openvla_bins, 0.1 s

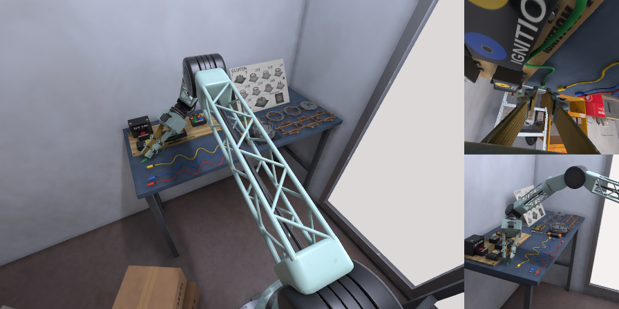R -430 -13 1041, -57 81 -14, 75 45 -48, 23. Base. Camera 744, 0 -73 -68

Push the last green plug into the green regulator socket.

127 131 130 128 128 128 33 128 128 128
